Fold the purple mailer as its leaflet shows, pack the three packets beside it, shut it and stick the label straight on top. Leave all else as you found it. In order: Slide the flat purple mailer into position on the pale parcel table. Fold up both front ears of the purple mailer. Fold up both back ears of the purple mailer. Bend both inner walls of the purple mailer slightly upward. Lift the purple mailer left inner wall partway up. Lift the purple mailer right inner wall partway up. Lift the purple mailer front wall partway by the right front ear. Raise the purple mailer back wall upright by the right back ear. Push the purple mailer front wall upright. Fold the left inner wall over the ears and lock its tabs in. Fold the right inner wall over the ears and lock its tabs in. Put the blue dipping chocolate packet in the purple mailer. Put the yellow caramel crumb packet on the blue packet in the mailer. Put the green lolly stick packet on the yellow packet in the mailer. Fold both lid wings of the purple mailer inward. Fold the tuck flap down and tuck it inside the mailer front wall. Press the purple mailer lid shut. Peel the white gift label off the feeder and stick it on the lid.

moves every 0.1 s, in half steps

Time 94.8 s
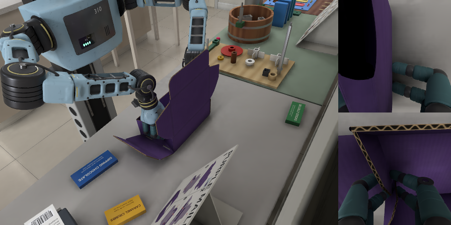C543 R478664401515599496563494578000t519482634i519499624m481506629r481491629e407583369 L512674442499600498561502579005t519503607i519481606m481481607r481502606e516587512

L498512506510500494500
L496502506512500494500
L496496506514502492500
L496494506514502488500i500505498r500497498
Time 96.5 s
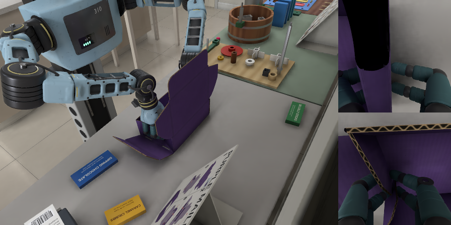C543 R478665401515599496563494578000t519482634i519499624m481506629r481491629e407583369 L512673443505600505561493579006t519502606i519479608m481480608r481501606e515586508

L498496504514500492500
L498490504514500490500
L498488504516502488500
L496488504518502486500
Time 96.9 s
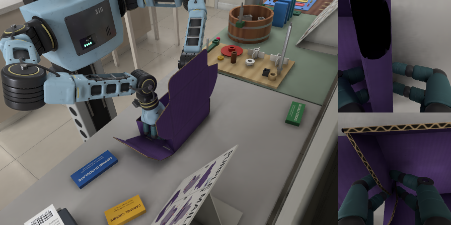C543 R478665401515599496563494578000t519482634i519498624m481506629r481491629e407583369 L512672443507599508561489579007t519502606i519479609m481479609r481501606e515585507

hold
L496502504514500490500
L498512502512500492500
L498518502i500508496
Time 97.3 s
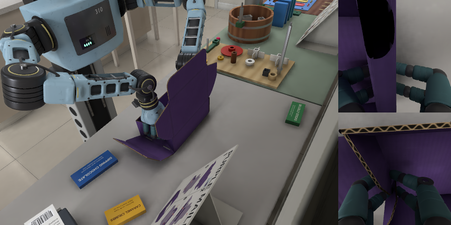C543 R478664401515599496563494578000t519482634i519498624m481506629r481491629e407583369 L512671443510599513560484578007t519502606i519478609m481479609r481501606e514584505

L498524502
L496526502m500507496e492508472
L496526502508502494500
L498530502
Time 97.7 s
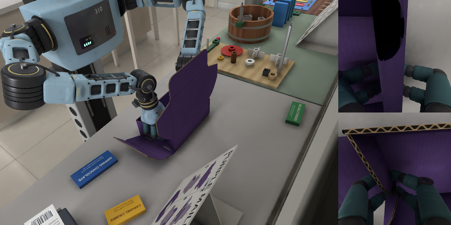C543 R478665401515599496563494578000t519482634i519499624m481506629r481491629e407583369 L512673443511599513560483578007t519502606i519479609m481479609r481502606e514584504

L498530502
hold
L498528504510500492500
hold
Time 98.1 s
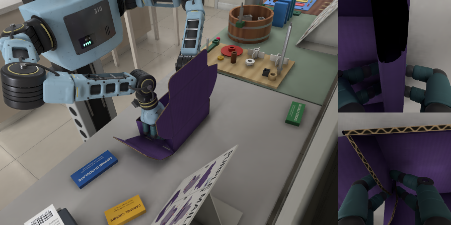C543 R478665401515599496563494578000t519482634i519499625m481506629r481491629e407583369 L511673443510599513561484578006t519502606i519479608m481480608r481502606e514585504

L500528504
hold
R502502500t500481498i500533507m500528503r500473502 L498526504
R502498500t500480497i500537507m500529503r500474502 L498520506508498494500
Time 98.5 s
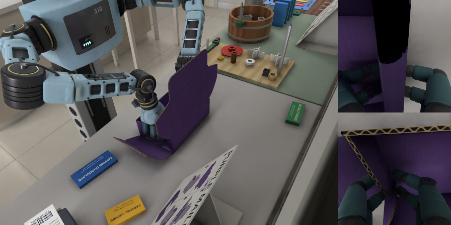C543 R478665401515599496563494578023t519473634i519512629m481517631r481481631e407583369 L511673443511599513561483578006t519502606i519479608m481480608r481502606e514585503

R500494496m500525502 L496516508
R498488494i500515501r500490500 L496510510506498496500
R492476490t500494496i500512494m500511494r500490494 L496508510506498496500
R488462488t500498493i500507495m500507495r500494495
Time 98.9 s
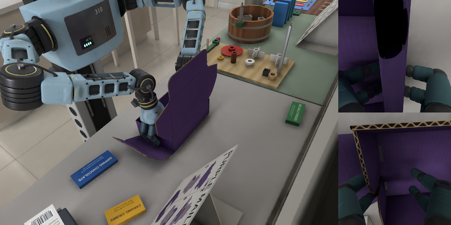C543 R477663400515599496562493578060t519460629i519537629m481537629r481463629e406582369 L511673443510599513560484578006t519502606i519479608m481480609r481502606e514584504

R486436484504498504500t500500499i500501500m500501500r500499500
R488404482512496514500t500499497i500502495m500502495r500499495 L498508506
R480386472524492514500t500500499i500500499m500500499r500500499
R468388456538492502500t500503499i500496499m500496499r500504499
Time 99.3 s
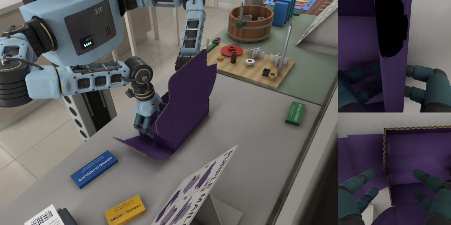C543 R475648397510599504561491579062t519460626i519539626m481539626r481462626e401578367 L511673444510599513559483579006t519502606i519479609m481480609r481502606e514584504

R462412450540494490500t500500499i500501500m500501500r500499500e406494475
R470446462t500502500i500497499m500497499r500503499
R484474480t500499496i500502495m500502495r500498496
Rt500501500i500499500m500499500r500500499
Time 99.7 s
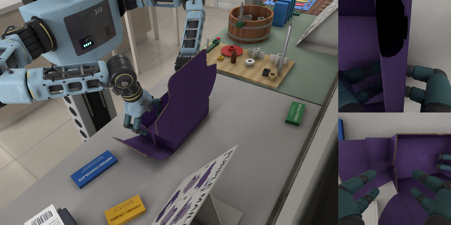C543 R471639391515597519559476577059t519462624i519537624m481537624r481463624e389577364 L511673443510599513559483579006t519502606i519479609m481480609r481502606e514584504

Rt500503499i500496499m500496499r500504499
Rt500500499i500501500m500501500r500499500
Rt500502498i500497498m500497498r500503499
Rt500502499i500497499m500497499r500503499
Ri500496499m500496499r500504499
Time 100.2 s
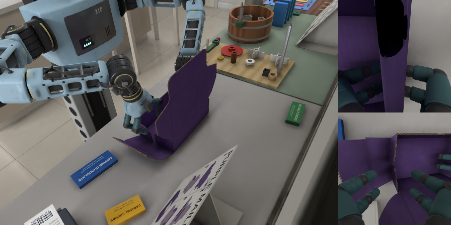C543 R471639391515597519559476577055t519464623i519535624m481535624r481465624e388577364 L511673443510599513559483579006t519502606i519479609m481480609r481502606e514584504

R500500504t500497499i500505498m500505498r500495498
hold
Rr500495499
hold
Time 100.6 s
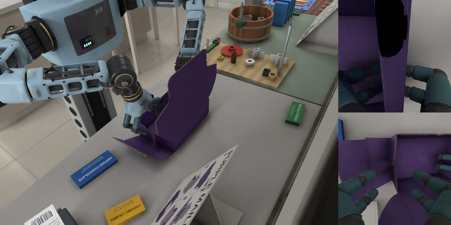C543 R471639391515597519559476577061t519462622i519538622m481538622r481462622e388577364 L511673443510599513559483579006t519502606i519479609m481480609r481502606e514584504

Ri500501500m500501500
hold
R496502496502500498500 Li500505497m500504497r500498499
R476508470514500490500 Li500502499m500502499r500499500
R451514436526498482500 L498508506t500501500i500499500m500499500r500501500
